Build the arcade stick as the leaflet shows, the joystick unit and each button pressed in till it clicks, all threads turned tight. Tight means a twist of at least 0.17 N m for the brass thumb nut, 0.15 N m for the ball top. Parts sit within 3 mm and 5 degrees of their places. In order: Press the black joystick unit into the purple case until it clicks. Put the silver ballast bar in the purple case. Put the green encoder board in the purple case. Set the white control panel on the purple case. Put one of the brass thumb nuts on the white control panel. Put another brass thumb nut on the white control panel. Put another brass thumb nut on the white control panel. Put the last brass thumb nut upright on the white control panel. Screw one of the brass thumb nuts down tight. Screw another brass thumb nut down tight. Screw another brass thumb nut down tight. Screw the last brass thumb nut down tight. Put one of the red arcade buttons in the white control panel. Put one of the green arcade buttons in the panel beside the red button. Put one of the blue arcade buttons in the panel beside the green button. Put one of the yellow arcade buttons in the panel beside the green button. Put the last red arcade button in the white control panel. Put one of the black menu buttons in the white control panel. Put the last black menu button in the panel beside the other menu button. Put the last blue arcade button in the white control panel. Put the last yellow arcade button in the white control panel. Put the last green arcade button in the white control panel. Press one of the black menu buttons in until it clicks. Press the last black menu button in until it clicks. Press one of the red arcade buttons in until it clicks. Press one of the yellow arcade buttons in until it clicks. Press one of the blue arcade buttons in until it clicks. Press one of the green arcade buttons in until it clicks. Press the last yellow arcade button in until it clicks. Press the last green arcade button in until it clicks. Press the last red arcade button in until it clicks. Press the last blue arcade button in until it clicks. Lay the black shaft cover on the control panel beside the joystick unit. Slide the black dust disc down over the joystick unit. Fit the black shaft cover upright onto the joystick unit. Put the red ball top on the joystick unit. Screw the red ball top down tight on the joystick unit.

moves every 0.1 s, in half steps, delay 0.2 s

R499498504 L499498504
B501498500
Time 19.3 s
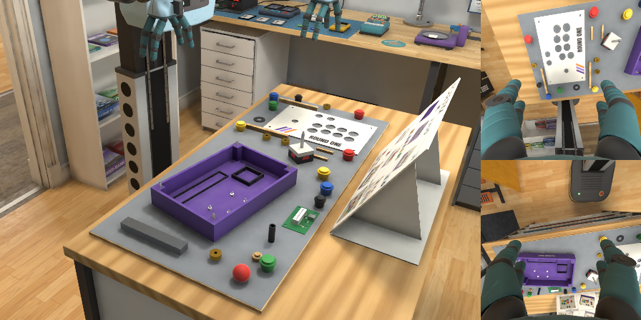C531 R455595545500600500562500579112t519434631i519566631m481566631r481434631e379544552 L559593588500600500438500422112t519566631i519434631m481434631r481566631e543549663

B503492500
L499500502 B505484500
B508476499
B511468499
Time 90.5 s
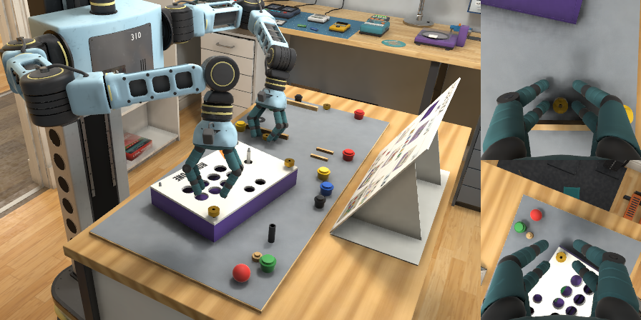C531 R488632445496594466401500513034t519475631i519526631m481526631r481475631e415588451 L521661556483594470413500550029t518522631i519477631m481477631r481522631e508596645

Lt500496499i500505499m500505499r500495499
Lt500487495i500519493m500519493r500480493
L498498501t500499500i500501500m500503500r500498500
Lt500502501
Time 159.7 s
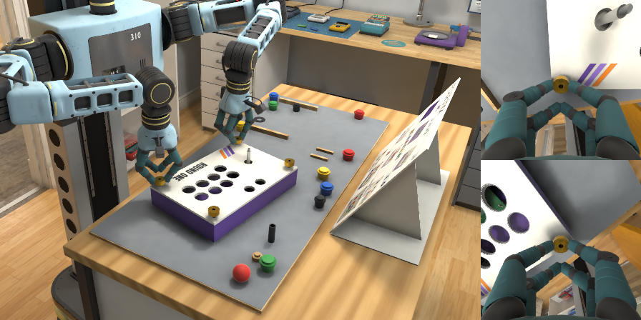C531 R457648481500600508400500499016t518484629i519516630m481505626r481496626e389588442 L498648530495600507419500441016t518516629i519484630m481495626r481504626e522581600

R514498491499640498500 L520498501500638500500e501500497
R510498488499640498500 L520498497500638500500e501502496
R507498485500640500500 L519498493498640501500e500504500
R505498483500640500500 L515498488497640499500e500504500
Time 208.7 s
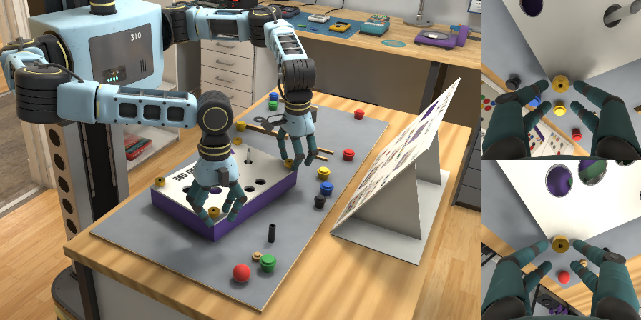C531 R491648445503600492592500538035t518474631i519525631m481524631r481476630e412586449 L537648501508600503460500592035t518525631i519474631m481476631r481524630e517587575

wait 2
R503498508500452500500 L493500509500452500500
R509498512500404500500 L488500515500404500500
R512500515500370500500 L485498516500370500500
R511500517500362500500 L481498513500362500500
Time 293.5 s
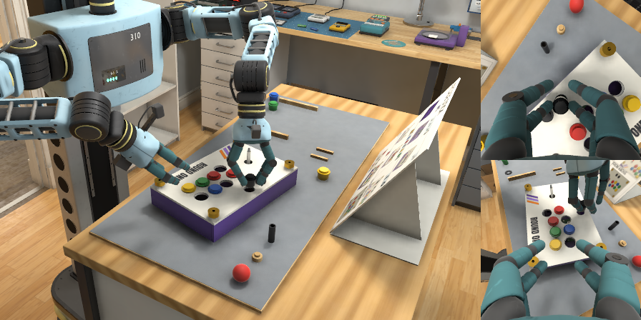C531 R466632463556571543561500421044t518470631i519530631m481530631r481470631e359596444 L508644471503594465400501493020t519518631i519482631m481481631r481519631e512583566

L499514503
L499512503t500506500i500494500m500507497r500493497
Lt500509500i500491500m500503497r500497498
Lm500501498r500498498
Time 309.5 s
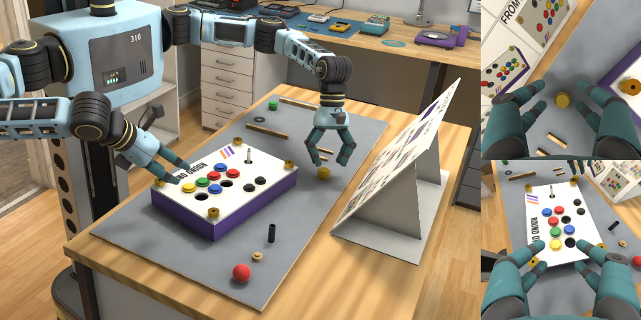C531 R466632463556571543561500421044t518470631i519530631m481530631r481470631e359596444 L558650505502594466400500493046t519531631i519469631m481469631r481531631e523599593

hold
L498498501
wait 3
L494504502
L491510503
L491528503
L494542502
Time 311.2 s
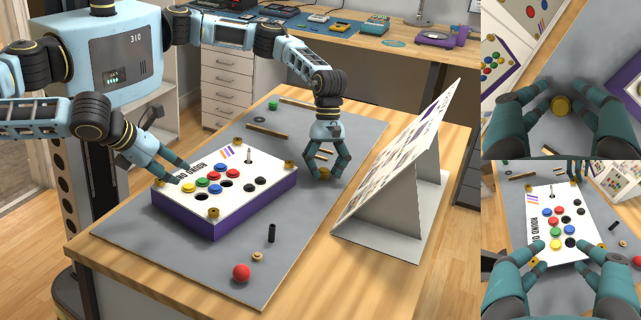C531 R466632463556571543561500421044t518470631i519530631m481530631r481470631e359596444 L557659505503594466400500493032t519524631i519476631m481476631r481524631e522602593

Lt500482493i500527488m500528488r500472488
L499494503t500477490i500534483m500536482r500464482
L496480501t500506503i500493503m500500501r500499501
L494460500m500499501
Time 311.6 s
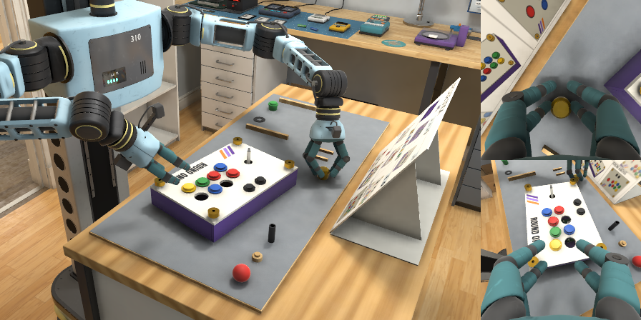C531 R466632463556571543561500421044t518470631i519530631m481530631r481470631e359596444 L557659505503594466400500493000t519508626i519496623m481479630r481522630e522602593

L483434495e502466499
L471418489m500501500
L448414478t500501500
L427420469m500502499r500497499
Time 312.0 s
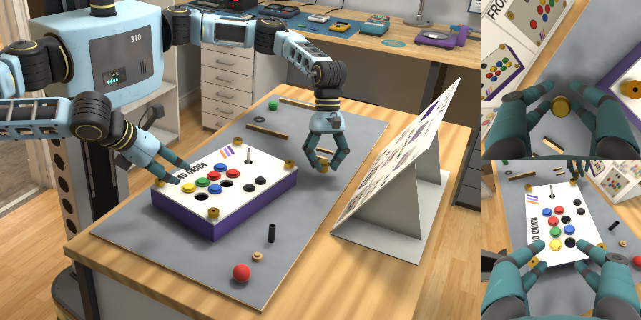C531 R466632463555571543561500421044t518470631i519530631m481530631r481470631e359597444 L555649504503594465400501493025t519521631i519480631m481477632r481523632e523597594

L409436460i500499500m500503499
L399450456
L391466452r500497499
L389476451m500504499r500496499
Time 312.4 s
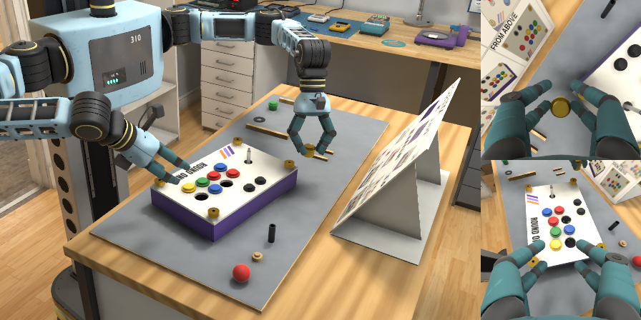C531 R466632463556571543561500421044t518470631i519530631m481530631r481470631e359597444 L540637497503594465400501493026t519521631i519479631m481477631r481523632e522592591

L389486451
L389494451
L389500453m500505499r500496499
L389506453
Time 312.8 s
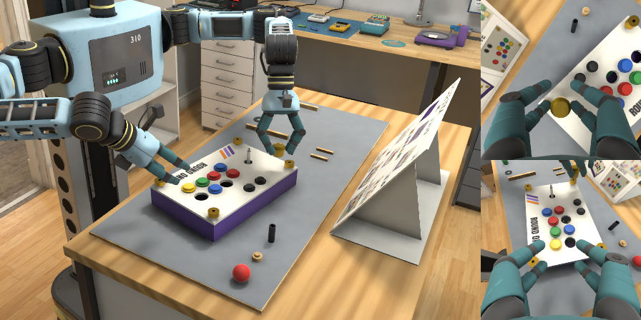C531 R466632463556571543561500421044t518470631i519530631m481530631r481470631e359597444 L520634488503594466400501493026t519521631i519479631m481477631r481523631e520589583

L395514455r500495499
L404518458m500505499
L425522468
L446524479m500506499
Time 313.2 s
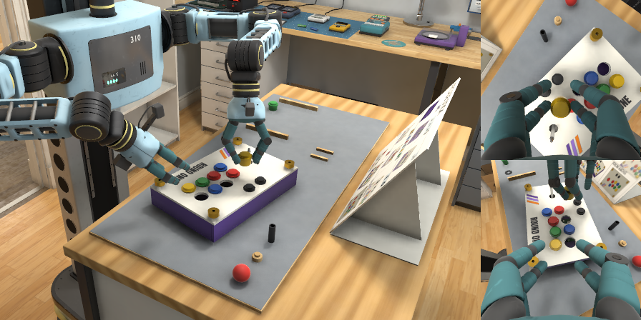C531 R466632463556571543561500421044t518470631i519530631m481530631r481470631e359597444 L501636479503594466400501493026t519521631i519479631m481477631r481523631e516589573

L471518491
L489508498m500506498r500494498
hold
Lm500506498
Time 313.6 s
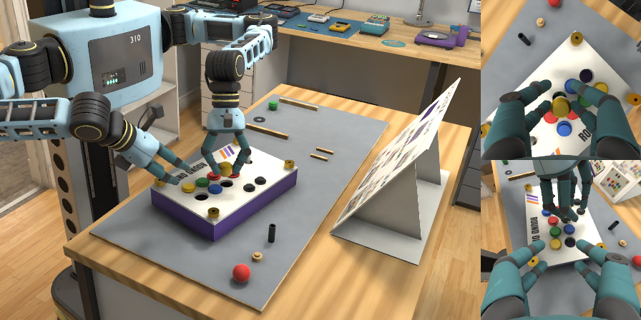C531 R466632463556571543561500421044t518470631i519530631m481530631r481470631e359597444 L494639476503594466400501493026t519521631i519479631m481478631r481523631e514590568

hold
hold
L499500504m500507498r500493498
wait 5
L501498504r500492499
Lm500508499
hold
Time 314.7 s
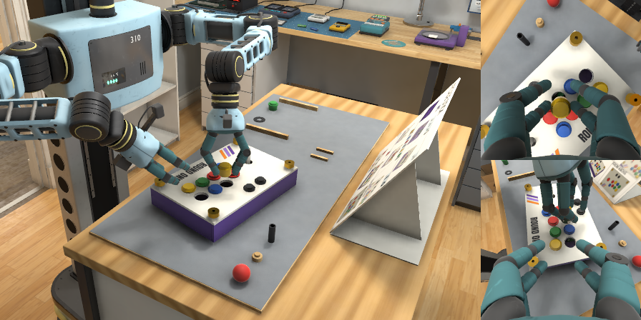C531 R466632463556571543561500421044t518470631i519530631m481530631r481470631e359597444 L494640476503594465400501493026t519521631i519479631m481478631r481522631e514590568

Lm500508498r500492498
hold
hold
L502502499503500501500
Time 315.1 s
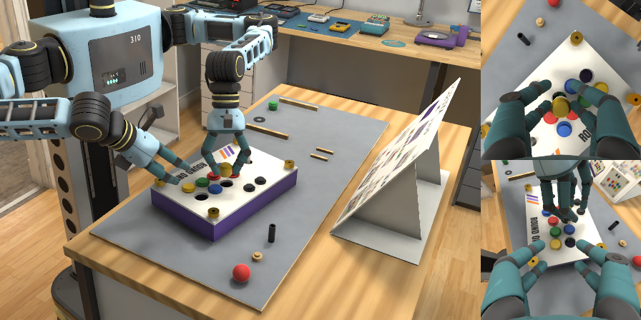C531 R466632463556571543561500421044t518470631i519530631m481530631r481470631e359597444 L494639476503594465400501493026t519521631i519479631m481478631r481522632e515590568

L505508496505500502500m500508498r500491497
L505516496
L503522501
L501522504m500509497
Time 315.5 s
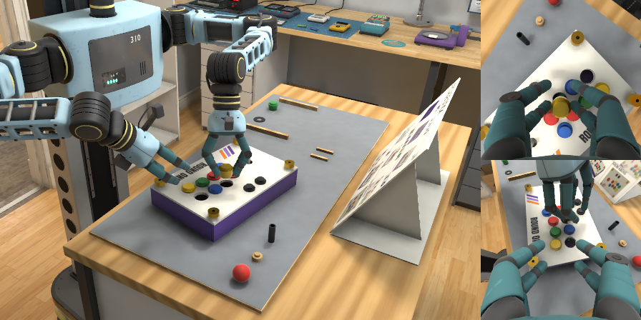C531 R466632463556571543561500421044t518470631i519530631m481530631r481470631e359597444 L495641475502595468400500493026t519521631i519479631m481478631r481522631e514591567

L499520504
L499518503
L499516503r500491497
L501512502
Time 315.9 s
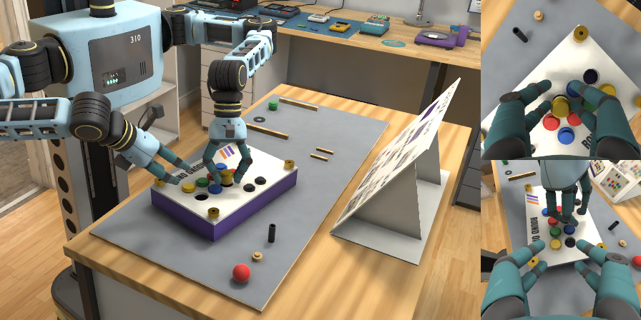C531 R466632463556571543561500421044t518470631i519530631m481530631r481470631e359597444 L495645475502595468400500493026t519521631i519479631m481478631r481522631e514593567

L501510502t500506500i500494500m500503498r500497498
L499508504t500509500i500491500m500499498r500501498
Lm500498498r500502498
Lm500497499r500503499
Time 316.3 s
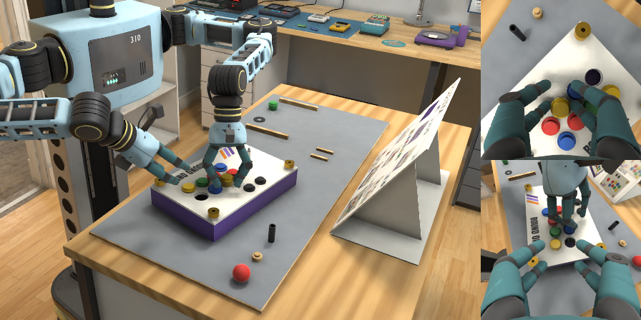C531 R466632463556571543561500421044t518470631i519530631m481530631r481470631e359597444 L495647475502595468400500493035t519526631i519475631m481477630r481523631e514594567

Lm500497500r500504500
Lm500495501r500505501
hold
Lm500496501r500503501
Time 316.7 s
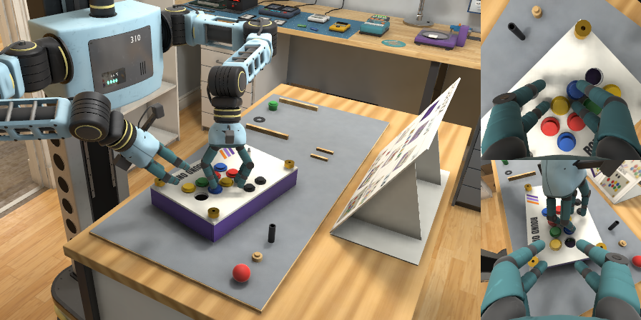C531 R466632463556571543561500421044t518470631i519530631m481530631r481470631e359597444 L495648475502595468400500493044t519530631i519470631m481474630r481527630e514594567

L501496502r500502501
L500480506
L503462514
L510450541
L520444574
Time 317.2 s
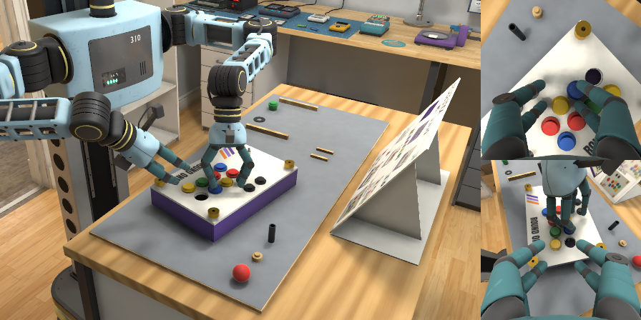C531 R466632463556571543561500421044t518470631i519530631m481530631r481470631e359597444 L495646475502595468400500493044t519530631i519470631m481470631r481530631e514593568

L528446607e536474595
L534448630t500501500i500499500m500499500r500501500e536478619
L536452642e528484632
L538458648e517492643
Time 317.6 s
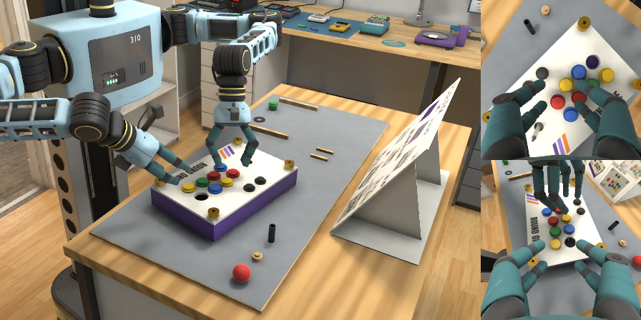C531 R466632463556571543561500421044t518470631i519530631m481530631r481470631e359596444 L499636489502594467400500493044t519530631i519470631m481470631r481530631e520588584

L538464648e504498647
L539466650503500501500e490504648
L540472652e474508652
L540474652503500501500
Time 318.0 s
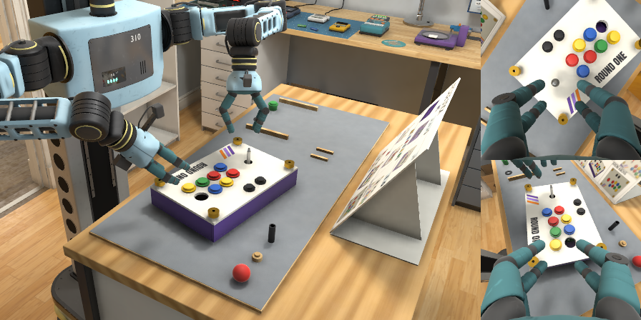C531 R466632463556571543561500421044t518470631i519530631m481530631r481470631e359596444 L506629515502594466400500493046t519531631i519469631m481470631r481531631e522587611

L540480652
L538484652
L538490652503500501500
L538496652
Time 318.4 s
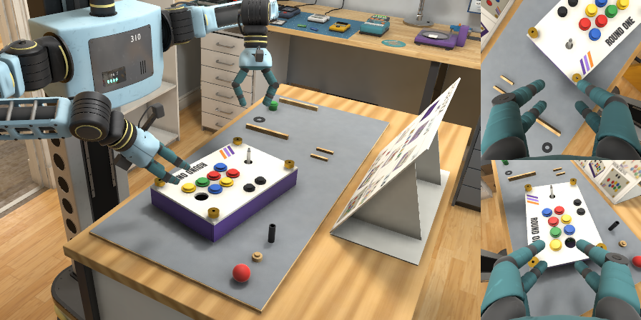C531 R466632463556571543561500421044t518470631i519530631m481530631r481470631e359596444 L513624542502594466400500493046t519531631i519469631m481469631r481531631e512591638

L540502652502500499500
L540510652e386532586
L540520652e386534573
L536532648e391532556
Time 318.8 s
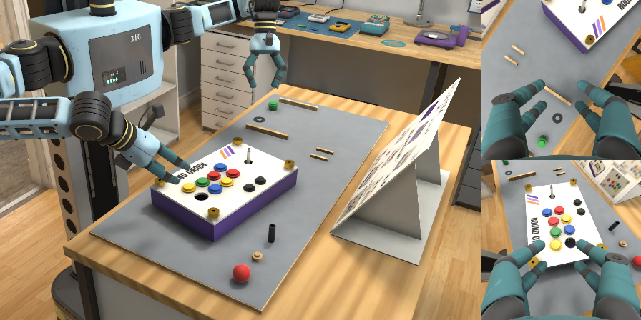C531 R466632463556571543561500421044t518470631i519530631m481530631r481470631e359596444 L521624569502594465400500493046t519531631i519469631m481469631r481531631e492596658

L536550642503500501500e402528540
L532568631
L525584606
L518594579502500499500
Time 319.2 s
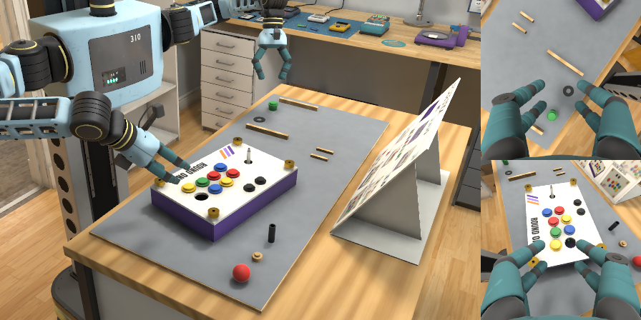C531 R466631463556571543561500421044t518470631i519530631m481530631r481470631e359596444 L528630595502594465400500493046t519531631i519469631m481469631r481531631e474602667

L509586548
L503570526
L500542513
L499520504
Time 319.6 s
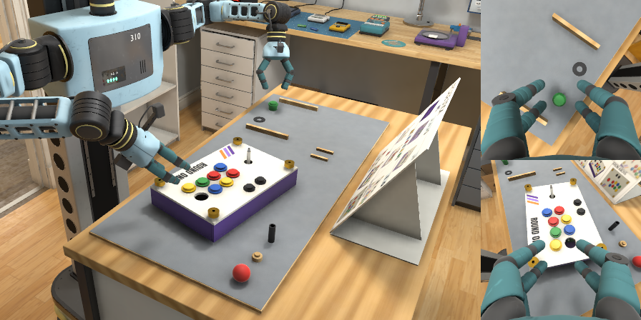C531 R466632463555571543561500421044t518470631i519530631m481530631r481470631e359596444 L531646607502594465400499494046t519531631i519469631m481469631r481531631e466602669

hold
hold
hold
hold
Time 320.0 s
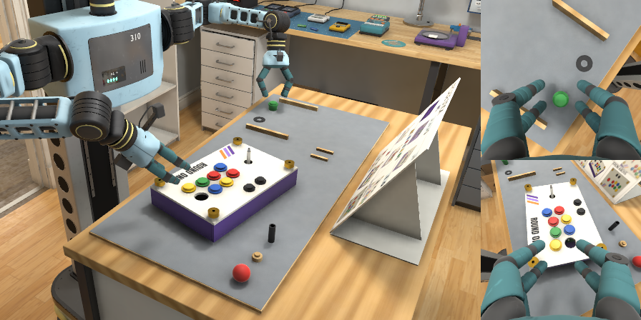C531 R466632463556571543561500421044t518470631i519530631m481530631r481470631e359596444 L531650608502594466400500493046t519531631i519469631m481469631r481531631e466602669

hold
L496498499
hold
L497498499
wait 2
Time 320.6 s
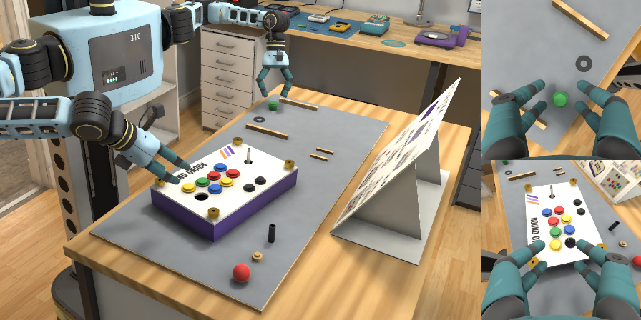C531 R466632463556571543561500421044t518470631i519530631m481530631r481470631e359596444 L531650608502594466400500493046t519531631i519469631m481469631r481531631e466602669

hold
L498514501e498506501
L499526498e502508499
L499536498
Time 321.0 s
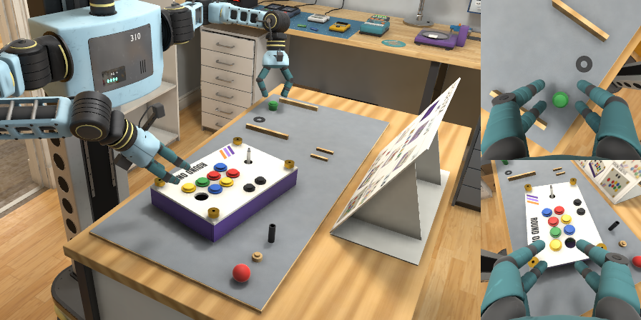C531 R466632463556571543561500421044t518470631i519530631m481530631r481470631e359596444 L531651608502594466400500493046t519531631i519469631m481469631r481531631e466602669

L500536500
L498530501
L498522501
L496512501
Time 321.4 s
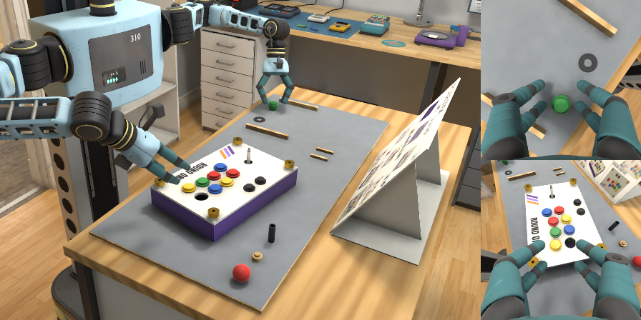C531 R466632463555571543561500421044t518470631i519530631m481530631r481470631e359596444 L531657608502594466400499493046t519531631i519469631m481469631r481531631e466602669

hold
hold
L498500501t500495500i500505500m500504500r500495500
hold
Lt500495500i500505500m500504500r500495500
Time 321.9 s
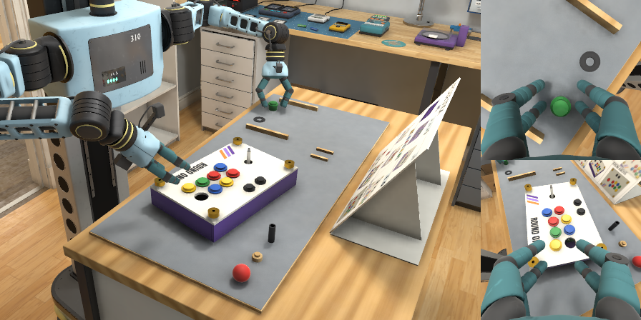C531 R466632463556571543561500421044t518470631i519530631m481530631r481470631e359596444 L531659608502594466400500493046t519531631i519469631m481469631r481531631e466602669

L498500501t500495500i500505500m500504500r500495500
Lt500495500i500505500m500504500r500495500
Lm500504500
Lt500499500i500501500m500501500r500499500
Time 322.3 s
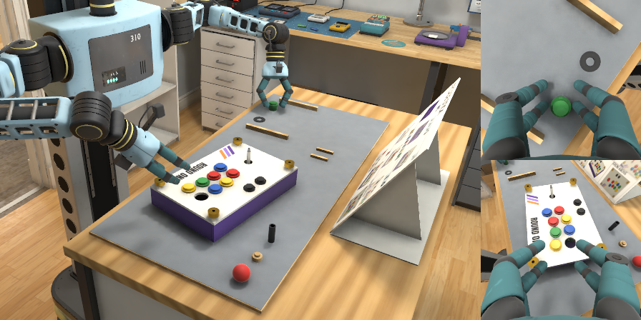C531 R466632463556571543561500421044t518470631i519530631m481530631r481470631e359596444 L531659608502594466400500493034t519525631i519475631m481474631r481525631e466602669

Lt500494498i500509497m500509498r500491497
Lt500488496i500518494m500518495r500481494
Lt500486495i500522492m500522493r500477492
Lt500504502i500495502m500502501r500500501
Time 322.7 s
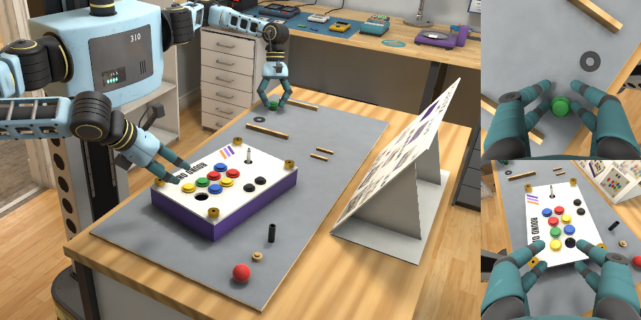C531 R466632463556571543561500421044t518470631i519530631m481530631r481470631e359596444 L531659608502594466400500493018t519517630i519483629m481477631r481522631e466602669

Lt500509503
hold
Lm500503500
R497500497 L500498500m500504499
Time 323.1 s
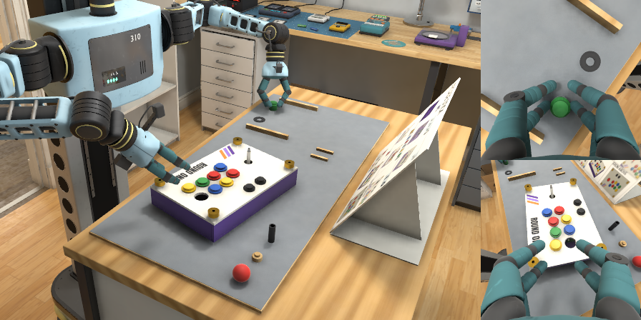C531 R466632463556571543561500421044t518470631i519530631m481530631r481470631e359596444 L531659608502594466400500493022t519520631i519482631m481476632r481523632e466602669

R486498484498504505500 L502482495t500501500r500498499
R471498466497510514500 L507464483m500504499
R450496444492520526500 L504446452m500504499r500497499
R435496426488530538500 L501438419m500504499r500496499e557500486
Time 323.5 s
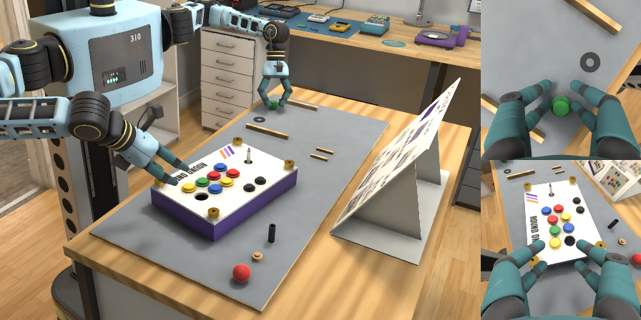C531 R464632460554574540559501419044t518470631i519530631m481530631r481470631e358596444 L532656607502594466400500493027t519521631i519479631m481477632r481524632e467602668

R425498410483542548500 L491438386m500505499
R421498403479550554500 L479442365
R421498403477552553500 L468450352r500495499
R424496408476548545500 L462454348
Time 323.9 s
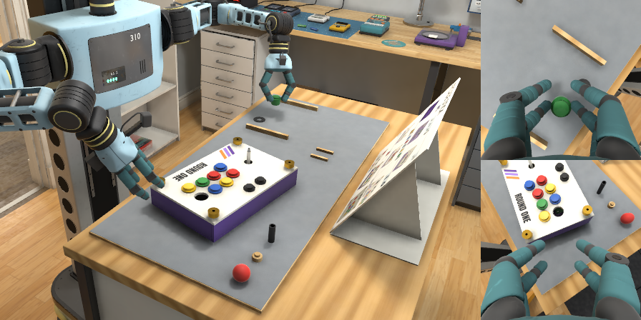C531 R451632445540589523538506408044t518470631i519530631m481530631r481470631e355594445 L531646588502594467400500493027t519522631i519479631m481478631r481524632e480600665

R437496425480536533500 L458460347r500494498
R449496442487524522500 L455464346m500505498
R469498467491512512500 L451470346497500499500r500494498
R485498486496506506500 L449472346
